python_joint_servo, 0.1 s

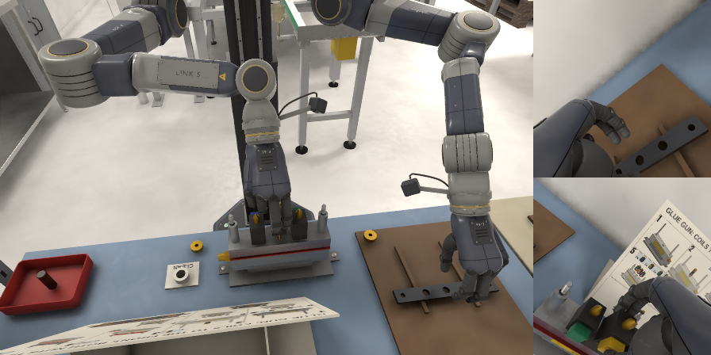R joints 16 89 -95 94 51 -79 84, 525 0 1014, 2 0 -100, 100 0 2, 40, tips 15 18 124, 24 73 125, 7 73 125, -10 42 56, -22 41 51. L joints 49 80 -103 67 64 -38 33, 649 309 913, 4 0 -100, -100 1 -4, 40, tips 15 -19 124, 24 -74 125, 6 -74 125, -10 -40 66, -21 -39 59. Torso joints 628. Base. Camera 920 -44 1483, -72 5 -69, 11 99 -4
right.servo_j([0.281, 1.559, -1.662, 1.645, 0.886, -1.373, 1.465])
right.gripper.move(0.040)
right.move_thumb(0.015, 0.018, 0.124)
right.move_index(0.024, 0.073, 0.125)
right.move_middle(0.007, 0.073, 0.125)
right.move_ring(-0.010, 0.042, 0.056)
right.move_little(-0.022, 0.041, 0.051)
left.servo_j([0.849, 1.390, -1.803, 1.177, 1.120, -0.664, 0.573])
left.gripper.move(0.040)
left.move_thumb(0.015, -0.019, 0.124)
left.move_index(0.024, -0.074, 0.125)
left.move_middle(0.006, -0.074, 0.125)
left.move_ring(-0.010, -0.040, 0.066)
left.move_little(-0.021, -0.039, 0.059)
torso.move(0.628)
base.move(0.000, 0.000, 0.000)

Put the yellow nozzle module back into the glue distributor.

right.servo_j([0.288, 1.559, -1.661, 1.648, 0.886, -1.371, 1.461])
right.gripper.move(0.025)
right.move_thumb(0.017, 0.044, 0.118)
right.move_index(0.023, 0.060, 0.122)
right.move_middle(0.006, 0.061, 0.121)
right.move_ring(-0.011, 0.042, 0.056)
right.move_little(-0.021, 0.041, 0.052)
left.servo_j([0.845, 1.389, -1.802, 1.177, 1.116, -0.666, 0.578])
left.move_little(-0.022, -0.039, 0.059)
